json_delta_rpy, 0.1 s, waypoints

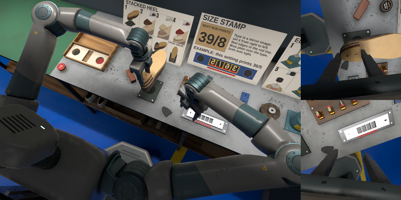R 436 -331 160, 0 0 -100, -54 -84 0, 76. L 521 -77 207, 0 0 -100, 100 -6 0, 59. Camera 112 -326 991, 35 21 -91, 36 -93 -7

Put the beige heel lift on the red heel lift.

{"right": {"position": {"x": 0.2, "y": -0.2, "z": -0.2}, "rotation": {"roll": -0.1, "pitch": 0.1, "yaw": 0.6}}, "left": {"position": {"x": 0.2, "y": -0.2, "z": -0.9}, "rotation": {"roll": 0.2, "pitch": -0.3, "yaw": -0.6}, "grip": 0.62}}
